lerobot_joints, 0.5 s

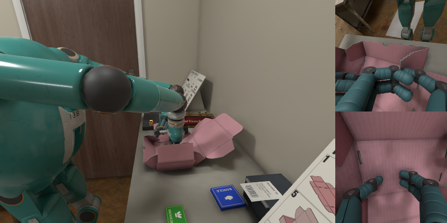R joints 87 35 -89 76 94 -63 -34, 507 -44 23, 0 15 -99, -4 99 15, 35, tips 0 -26 145, 12 26 146, -12 26 146. L joints 67 35 -56 70 107 -86 -39, 440 42 59, -42 -50 -76, -28 87 -42, 0, tips 0 31 129, 12 21 98, -12 21 94. Torso joints 482. Base. Camera 430 -646 425, 8 94 -33, 100 -9 -2
{"right_j1.pos": 87.4, "right_j2.pos": 34.6, "right_j3.pos": -89.3, "right_j4.pos": 76.5, "right_j5.pos": 94.1, "right_j6.pos": -63.1, "right_j7.pos": -34.4, "right_grip.pos": 28, "right_thumb_x.pos": 0.0, "right_thumb_y.pos": -26.4, "right_thumb_z.pos": 145.2, "right_index_x.pos": 11.5, "right_index_y.pos": 25.9, "right_index_z.pos": 146.3, "right_middle_x.pos": -11.5, "right_middle_y.pos": 26.0, "right_middle_z.pos": 146.3, "left_j1.pos": 66.6, "left_j2.pos": 34.8, "left_j3.pos": -56.2, "left_j4.pos": 69.9, "left_j5.pos": 107.2, "left_j6.pos": -85.9, "left_j7.pos": -39.1, "left_grip.pos": 0, "left_thumb_x.pos": 0.0, "left_thumb_y.pos": 30.8, "left_thumb_z.pos": 129.2, "left_index_x.pos": 11.5, "left_index_y.pos": 20.8, "left_index_z.pos": 97.8, "left_middle_x.pos": -11.5, "left_middle_y.pos": 21.2, "left_middle_z.pos": 93.7, "t1.pos": 482.3, "forward.pos": 0.0, "left.pos": 0.0, "turn_left.pos": 0.0}

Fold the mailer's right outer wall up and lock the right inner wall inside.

{"right_j1.pos": 86.3, "right_j2.pos": 34.6, "right_j3.pos": -89.3, "right_j4.pos": 76.0, "right_j5.pos": 94.1, "right_j6.pos": -62.0, "right_j7.pos": -35.4, "right_grip.pos": 35, "right_thumb_x.pos": 0.0, "right_thumb_y.pos": -34.5, "right_thumb_z.pos": 147.9, "right_index_x.pos": 11.5, "right_index_y.pos": 26.8, "right_index_z.pos": 146.6, "right_middle_x.pos": -11.5, "right_middle_y.pos": 26.3, "right_middle_z.pos": 146.4, "left_j1.pos": 72.5, "left_j2.pos": 40.5, "left_j3.pos": -60.7, "left_j4.pos": 78.5, "left_j5.pos": 103.2, "left_j6.pos": -89.6, "left_j7.pos": -33.3, "left_grip.pos": 0, "left_thumb_x.pos": 0.0, "left_thumb_y.pos": 30.8, "left_thumb_z.pos": 129.7, "left_index_x.pos": 11.5, "left_index_y.pos": 20.7, "left_index_z.pos": 98.1, "left_middle_x.pos": -11.5, "left_middle_y.pos": 21.2, "left_middle_z.pos": 93.9, "t1.pos": 481.3, "forward.pos": 0.0, "left.pos": 0.0, "turn_left.pos": 0.0}
